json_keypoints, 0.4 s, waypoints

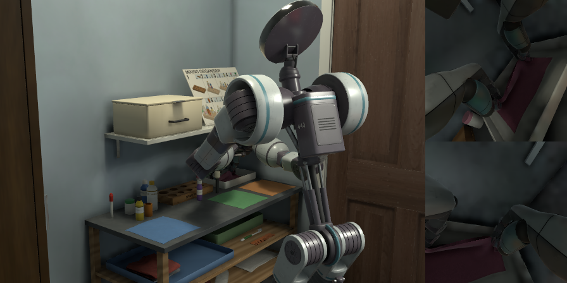R 981 -301 48, 21 7 -97, 98 -8 20, 0, tips 26 57 148, 29 74 153, 7 58 153. L 922 -154 39, 21 10 -97, -97 12 -20, 1, tips 20 -44 152, 30 -61 154, 6 -69 152. Base. Camera -1296 1068 718, 86 -47 -19, -48 -88 0
{"right": {"points": [955.8, -309.6, 165.3, 971.2, -299.8, 46.3, 990.7, -301.4, 50.3], "thumb": [25.6, 57.0, 148.4], "index": [29.5, 74.5, 152.9], "middle": [7.3, 58.3, 153.3]}, "left": {"points": [896.4, -165.6, 155.2, 912.2, -152.6, 36.5, 932.2, -155.0, 40.7], "thumb": [20.3, -43.8, 152.3], "index": [29.6, -60.8, 154.3], "middle": [5.7, -68.9, 151.8]}, "base": [0.0, 0.0, 0.000]}

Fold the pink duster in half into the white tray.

{"right": {"points": [962.6, -307.2, 160.1, 976.8, -297.7, 40.9, 996.4, -299.0, 44.8], "thumb": [25.5, 74.6, 140.0], "index": [29.2, 59.5, 146.9], "middle": [7.2, 49.7, 148.4]}, "left": {"points": [904.7, -161.1, 149.3, 917.6, -150.5, 30.1, 937.2, -152.6, 33.7], "thumb": [25.4, -76.7, 138.3], "index": [28.3, -37.8, 142.9], "middle": [6.1, -64.1, 149.6]}, "base": [-0.1, 0.0, 0.000]}
